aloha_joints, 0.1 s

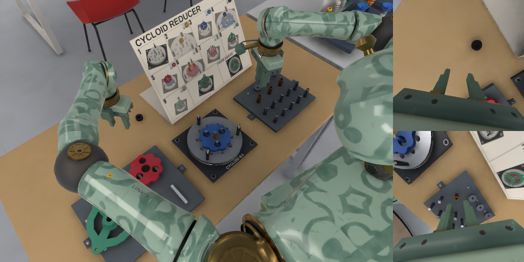R joints 102 36 -87 97 129 -114 19, 520 -163 117, 0 0 -100, 98 -18 0, 25. L joints 106 34 -109 62 -107 94 -44, 627 299 59, 0 0 -100, -65 -76 0, 40. Torso joints 272. Base. Camera 66 308 754, 50 -25 -83, -48 -88 -2
[1.850, 0.598, -1.896, 1.074, -1.865, 1.645, -0.761, 0.36, 1.776, 0.623, -1.526, 1.685, 2.259, -1.998, 0.338, 0.23, 0.272, 0.000, 0.000, 0.000]

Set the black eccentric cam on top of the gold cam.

[1.843, 0.608, -1.881, 1.090, -1.863, 1.621, -0.745, 0.36, 1.776, 0.622, -1.526, 1.685, 2.259, -1.998, 0.338, 0.23, 0.272, 0.000, 0.000, -0.001]
